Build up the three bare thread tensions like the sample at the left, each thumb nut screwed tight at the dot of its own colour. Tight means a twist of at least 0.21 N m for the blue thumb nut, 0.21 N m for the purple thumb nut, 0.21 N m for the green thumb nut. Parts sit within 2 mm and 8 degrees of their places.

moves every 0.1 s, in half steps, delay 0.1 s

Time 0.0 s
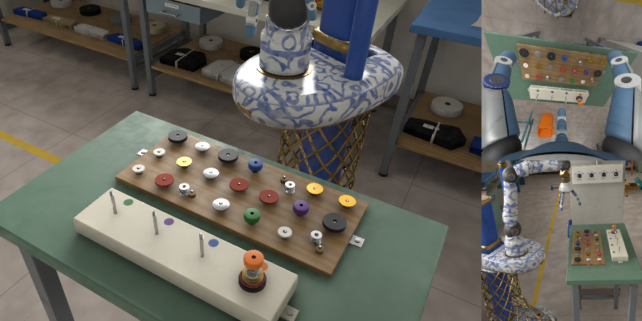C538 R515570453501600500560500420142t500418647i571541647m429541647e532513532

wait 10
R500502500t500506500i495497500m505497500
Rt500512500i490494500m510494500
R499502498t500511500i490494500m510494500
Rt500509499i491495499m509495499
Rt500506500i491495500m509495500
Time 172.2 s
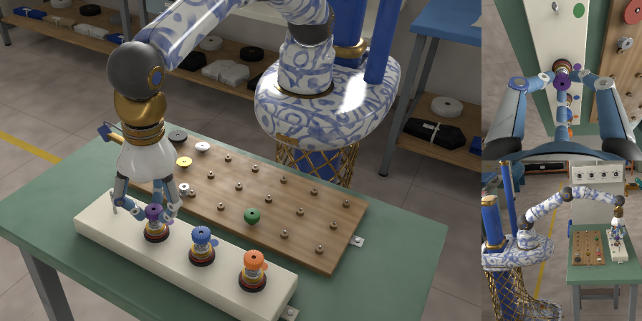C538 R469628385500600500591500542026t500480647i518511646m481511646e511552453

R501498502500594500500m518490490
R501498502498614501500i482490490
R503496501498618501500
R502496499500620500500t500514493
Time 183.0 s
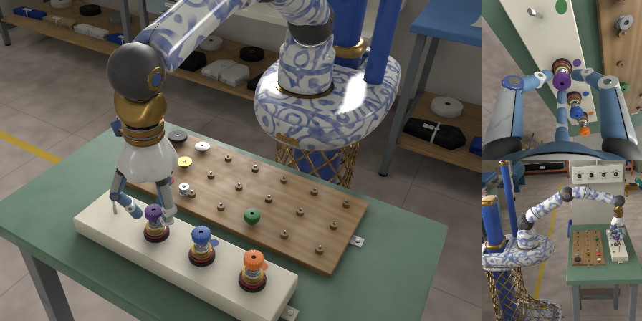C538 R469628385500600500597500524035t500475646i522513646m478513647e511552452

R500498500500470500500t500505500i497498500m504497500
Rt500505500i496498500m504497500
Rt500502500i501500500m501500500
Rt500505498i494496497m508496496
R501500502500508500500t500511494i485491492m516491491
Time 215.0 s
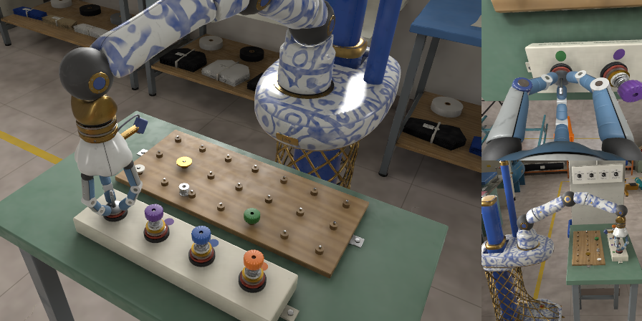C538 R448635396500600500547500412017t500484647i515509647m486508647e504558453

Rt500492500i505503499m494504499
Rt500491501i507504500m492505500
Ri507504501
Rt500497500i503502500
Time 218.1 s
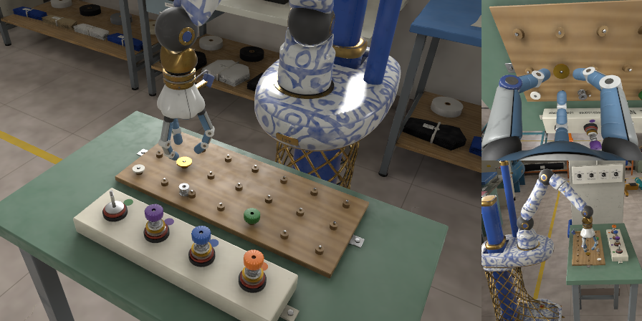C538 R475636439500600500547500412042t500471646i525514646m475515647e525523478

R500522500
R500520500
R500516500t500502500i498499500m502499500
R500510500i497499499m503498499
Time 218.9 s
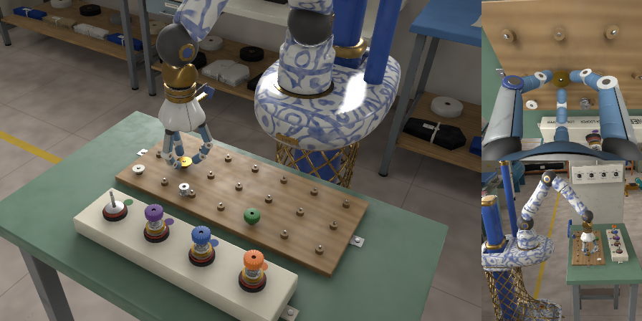C538 R475642439500600500547500412031t500476645i520511645m481511645e523526475

Rt500502501i499499501m502499501
Rt500502501i499499501m501499501
Rt500504500i497498500m504498500
Rt500504500i497498500m504498500
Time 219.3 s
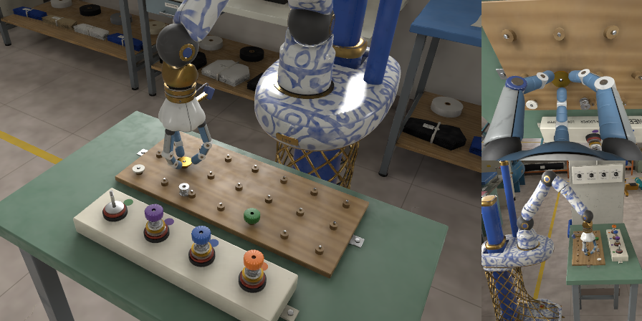C538 R475642439500600500547500412026t500478646i518510646m482510646e523526475

Rt500504500i497498500m499500500
Rt500504500i501501500
Rt500504500
Rt500504500
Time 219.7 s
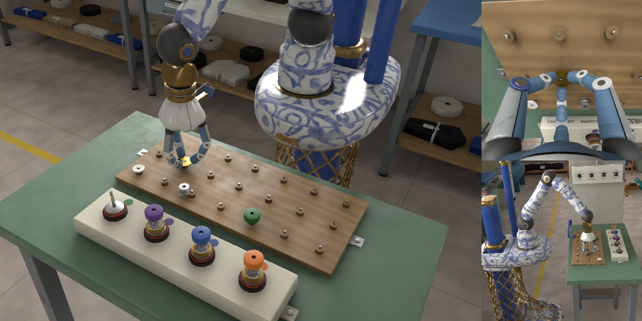C538 R475642439500600500547500412022t500483646i517509646m483510646e523525475

Rt500504500
Rt500502499i497498499m504498499
Rt500504497i493496497m508496497
Rt500505497i492495496m508495496
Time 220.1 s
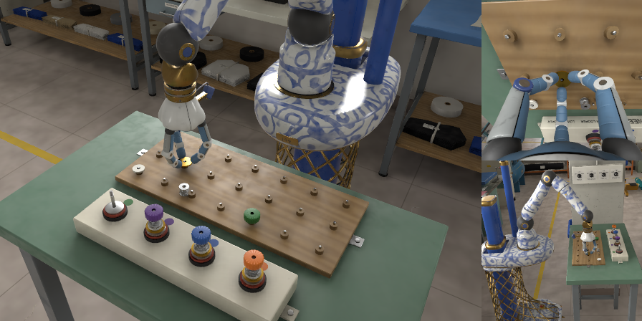C538 R475642439500600500547500412019t500486646i517510646m484509646e523525475

Rt500506497i492496496m508496496
Rt500507497i491495496m509495496
Rt500508496i490495495m510495495
Rt500509496i489494495m511494495
R500498500i488493494m512493494
R500486500t500511495i487493493m513493493
R498468496i486492492m514492492
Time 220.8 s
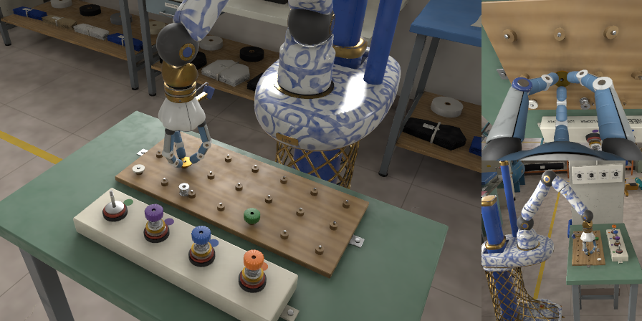C538 R475642439500600500547500412018t500485646i516509646m484509646e523525475

R490442483t500512494i485492492m515492492
R477426465t500513493i484491491m516491490
R464434442t500514493i483491490m517490490e498512481
R451448426e484530457
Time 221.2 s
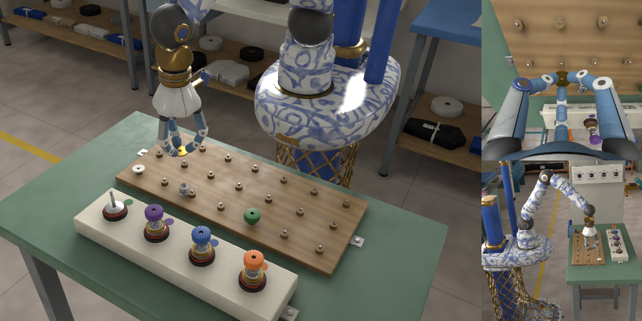C538 R473631435500600500547500412018t500485646i516509646m484509646e525523478

R446462415
R443472412
R442482410
R442490410
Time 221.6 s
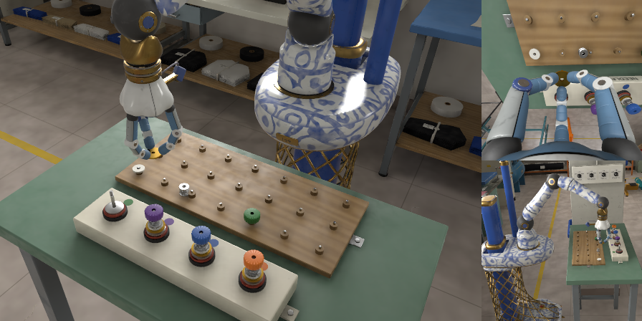C538 R462621417500600501547501412018t500485646i516509646m484509646e519532467

R448498418
R455506433
R470514455
R484516475
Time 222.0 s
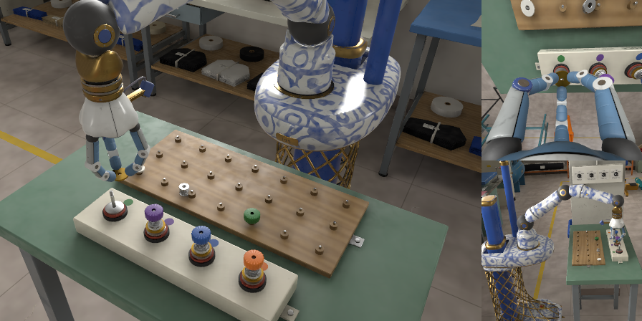C538 R451620400500600501547501412018t500485646i516509646m484509646e508550456

R493510490
hold
R500500500
hold
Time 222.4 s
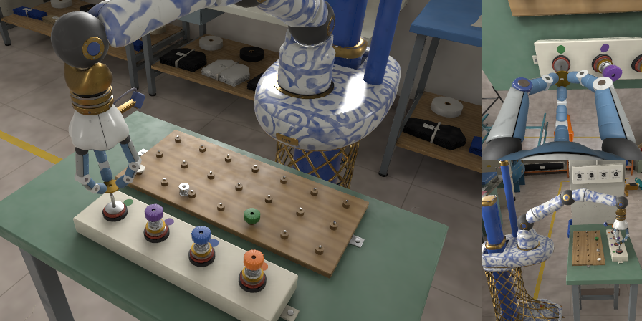C538 R448623396500600500547500412018t500485646i516509646m484509646e505555455

hold
R498500501
R497502504
R497504504
R498506501
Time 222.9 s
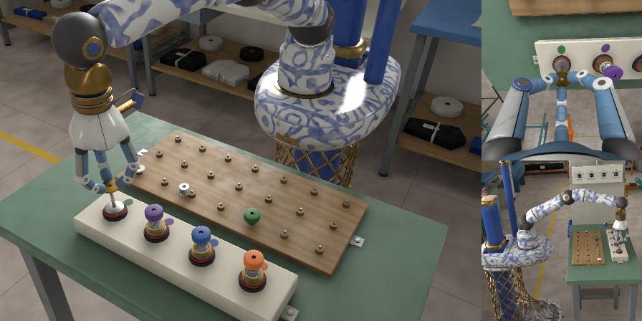C538 R448623397500600500547500412018t500485646i516509646m484509646e505555455

R500510500
R500512500
R500514500
R500520500
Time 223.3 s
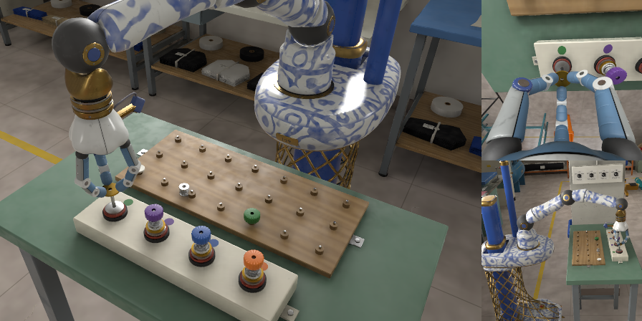C538 R448625397500600500547500412018t500485646i516509646m484509646e505555454

R500526500
R500530500
R500528500
R500520500
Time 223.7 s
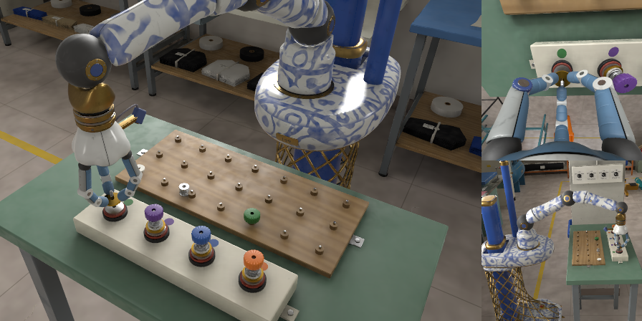C538 R448631397500600500547500412018t500485646i516509646m484509646e504556454

R500512500
R500506500t500513493m517491490
Rt500508495i488493493m512493493
R500502500t500498499i498499498m502499498
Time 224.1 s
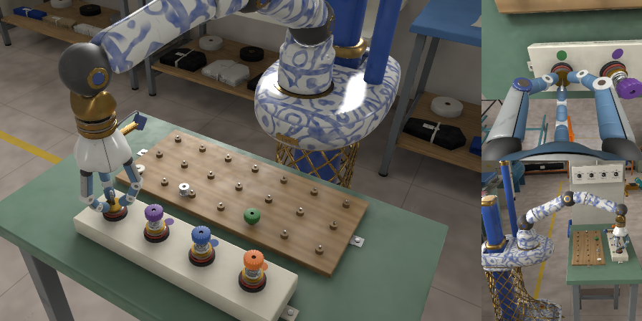C538 R448634397500600500547500412018t500485646i516509646m484509646e504557453

Rt500491501i504503501m495503501
Rt500490501i506504501m493504501
R501498502t500492501
Ri503502501m497502501
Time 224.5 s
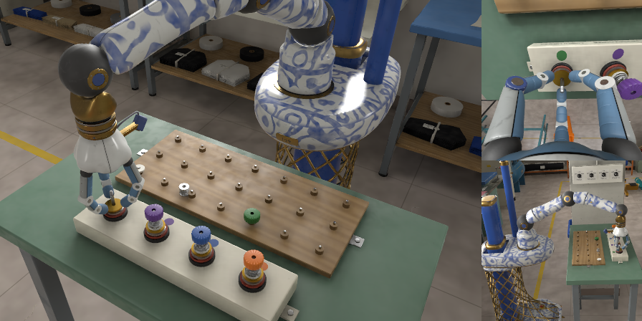C538 R448634397500600500547500412031t500476646i520511646m480511646e504557453

Rt500499500m499501500
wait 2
R500486500
R500472500
R501450506
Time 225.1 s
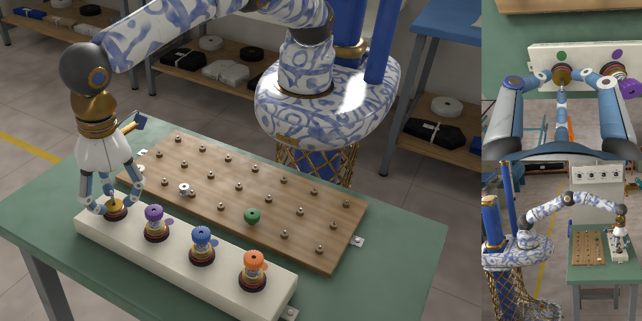C538 R448633397500600500547500412035t500475646i522513647m478513647e504556454

R501436517
R505448544
R507470572e531434534
R511492588
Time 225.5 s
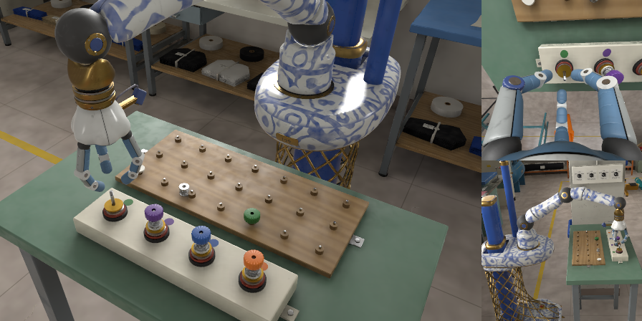C538 R448622401500600500547500412035t500475646i522513647m478513647e507549458

R511512592
R509528593
R508538587
R508546569
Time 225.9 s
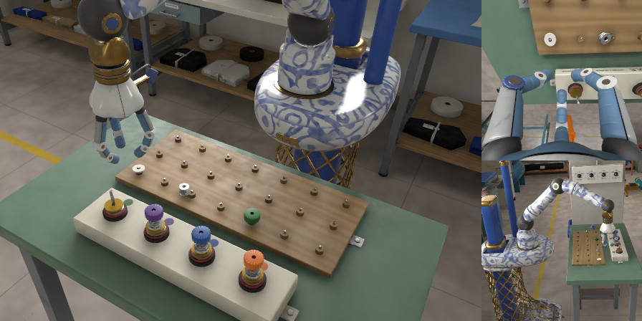C538 R450624421500600499547499412035t500475646i522513647m478513647e513536467

R507548548
R503538525
R501526511
R499514503
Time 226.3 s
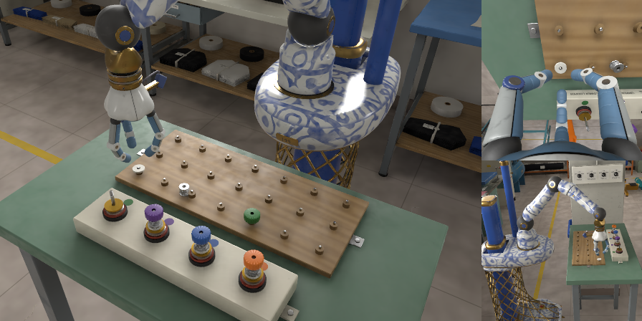C538 R452633432500600500547500412035t500475646i522513647m478513647e513533471

R500504500
hold
hold
hold
R500508500
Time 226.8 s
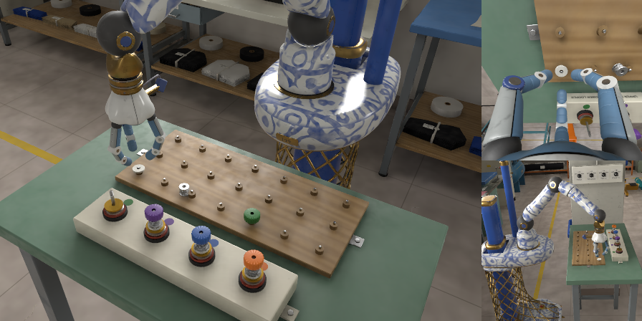C538 R452635433500600500547500412035t500475646i522513647m478513647e512533470

R500518500
R500524500
R500524500
R502520499
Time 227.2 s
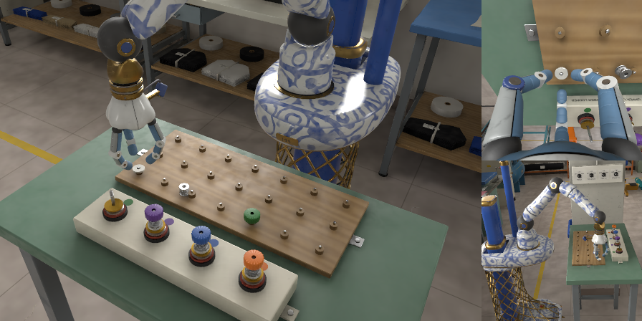C538 R452639433500600500547500412035t500475646i522513647m478513647e511535469

R500514500t500502500i497498500m502499500
R500510500t500502499i496498498m503498499
R500506500t500507497i490494495m510494496
Rt500501500i498499500m501499500
